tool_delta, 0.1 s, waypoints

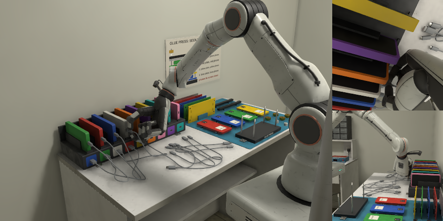R -155 478 1098, -87 21 -45, 27 96 -7, 0, tips 20 54 153, 27 80 156, 9 64 89, -15 61 79, -31 59 72. Base. Camera 572, -1 34 94, 100 2 0

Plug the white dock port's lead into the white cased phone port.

R499500501501500496500t506515493i503483491m500499501r500500500l501499500 B501499500
